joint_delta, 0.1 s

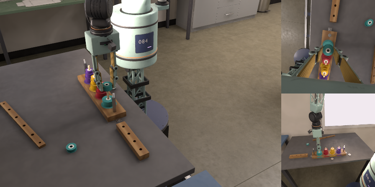R joints 39 41 125 0 14 -41, 506 -391 941, 0 0 -100, 2 -100 0, 47. Torso joints 235. Base. Camera 1492 -730 1574, -74 38 -56, 46 89 -1

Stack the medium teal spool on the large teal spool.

R500527501499471501491 B500500500
